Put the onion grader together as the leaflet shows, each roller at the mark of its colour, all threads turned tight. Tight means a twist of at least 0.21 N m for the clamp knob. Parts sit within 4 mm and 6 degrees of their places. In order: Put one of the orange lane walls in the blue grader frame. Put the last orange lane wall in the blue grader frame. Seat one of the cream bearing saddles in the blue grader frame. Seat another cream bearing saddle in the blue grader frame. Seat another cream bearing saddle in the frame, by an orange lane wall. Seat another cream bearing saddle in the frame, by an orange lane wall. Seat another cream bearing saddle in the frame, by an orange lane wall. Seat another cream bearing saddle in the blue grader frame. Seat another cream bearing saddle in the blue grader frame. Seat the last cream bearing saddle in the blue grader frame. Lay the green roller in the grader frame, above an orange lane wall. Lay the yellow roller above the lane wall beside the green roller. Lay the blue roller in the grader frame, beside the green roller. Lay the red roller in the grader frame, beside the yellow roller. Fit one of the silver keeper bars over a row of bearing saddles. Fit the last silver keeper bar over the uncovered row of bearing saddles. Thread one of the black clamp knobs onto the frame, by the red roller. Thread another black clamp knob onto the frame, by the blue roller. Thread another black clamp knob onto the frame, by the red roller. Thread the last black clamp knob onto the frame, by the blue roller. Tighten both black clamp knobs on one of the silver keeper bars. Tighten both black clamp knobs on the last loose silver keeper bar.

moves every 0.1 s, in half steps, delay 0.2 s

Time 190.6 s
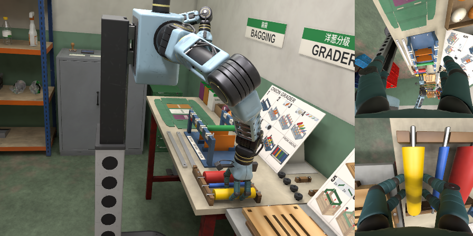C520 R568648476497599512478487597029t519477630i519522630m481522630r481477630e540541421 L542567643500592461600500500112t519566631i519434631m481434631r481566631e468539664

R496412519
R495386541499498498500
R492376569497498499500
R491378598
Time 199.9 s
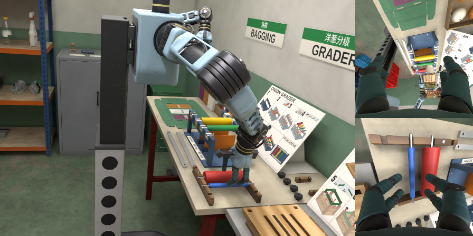C520 R566642486491593535479464591045t519469631i519531630m481530631r481469631e536541420 L542567643500592461600500500112t519566631i519434631m481434631r481566631e468539664

hold
hold
hold
R500500500
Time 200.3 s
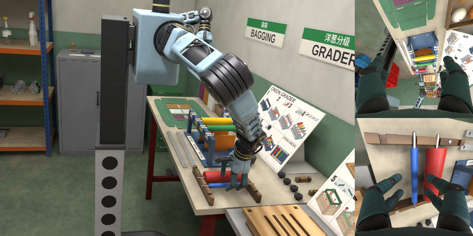C520 R565643486492593535479464591045t519469631i519531630m481530631r481469631e537541420 L541567643500592461600500500112t519566631i519434631m481434631r481566631e468539664

hold
Rt500511500i500490500m500490500r500510500
Rt500512500i500489500m500489500r500511500
Rt500502500i500497500m500497500r500503500
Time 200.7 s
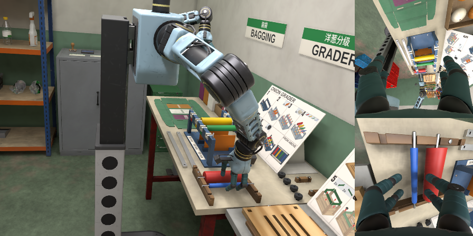C520 R565644486492593535479464591042t519471631i519529631m481529631r481471631e537541420 L542567643500592461600500500112t519566631i519434631m481434631r481566631e468539664

Rt500510497i500484496m500484496r500516496
Rt500502500i500498500m500498500r500502500
Rt500513496i500484495m500484495r500516495
Rt500499501i500503502m500503502r500497502
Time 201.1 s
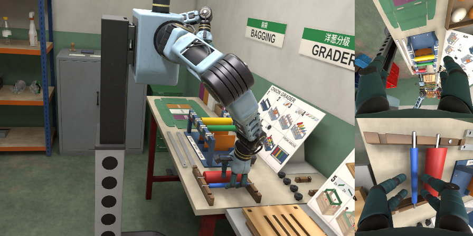C520 R565644486492593535479464591018t519482630i519517629m481516629r481483629e537541420 L542567643500592461600500500112t519566631i519434631m481434631r481566631e468539664

Rt500505499i500492498m500491498r500508498
Rt500495502i500506503m500507503r500494503
Ri500505502m500505502r500495502
hold
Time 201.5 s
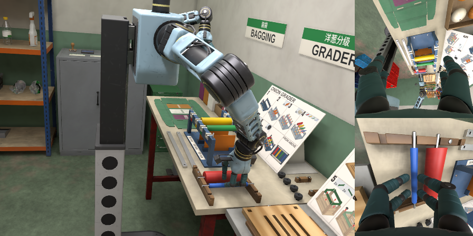C520 R565644486492593535479464591011t519485630i519513629m481512629r481487629e537541420 L542567643500592461600500500112t519566631i519434631m481434631r481566631e468539664

hold
R498504501e509496504
R497516507499500498500
R498526511
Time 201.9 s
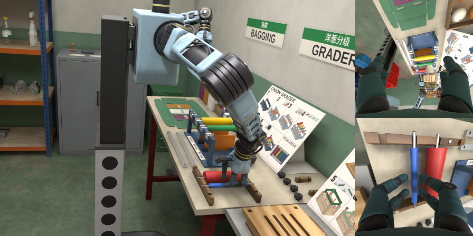C520 R565644486492593535479464591021t519481631i519519631m481518631r481481631e537541420 L542567643500592461600500500112t519566631i519434631m481434631r481566631e468539664

R496530512
R496526509
hold
R497508502
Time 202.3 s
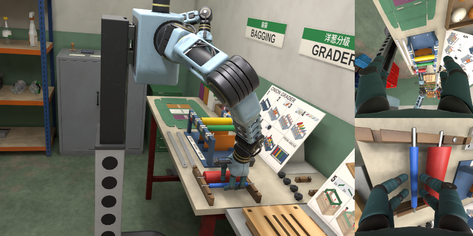C520 R565648488492594534479465591021t519481631i519519631m481518631r481481631e541543422 L542567643500592461600500500112t519566631i519434631m481434631r481566631e468539664

hold
hold
hold
hold
hold
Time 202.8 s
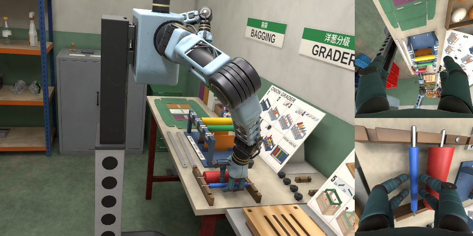C520 R565649488492594534479465591021t519481631i519519631m481518631r481481631e542543423 L542567643500592461600500500112t519566631i519434631m481434631r481566631e468539664

hold
R500500500
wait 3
Rt500504500i500495500m500495500r500505500
hold
Rt500504500i500495500m500495500r500505500
Rt500504500i500495500m500494500r500505500
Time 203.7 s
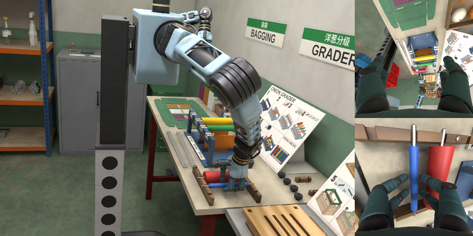C520 R565649488492594534479465591018t519483631i519517631m481517631r481483631e542544423 L542567643500592461600500500112t519566631i519434631m481434631r481566631e468539664

Rt500502499i500495498m500494498r500505498
Rt500512495i500480490m500479490r500520490
Rt500521489i500467480m500467479r500533480
Rt500525486i500464475m500463474r500538474
Ri500465476m500464475r500537475
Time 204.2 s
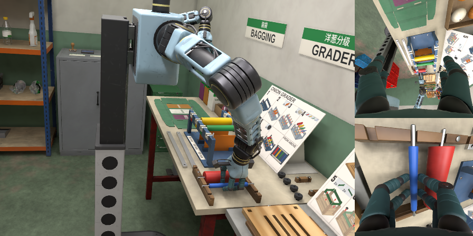C520 R565649488492594534479465591010t519486630i519513630m481513631r481486631e542544423 L542567643500592461600500500112t519566631i519434631m481434631r481566631e468539664

hold
Rt499523487
hold
R497498499
R498488497
R500478493
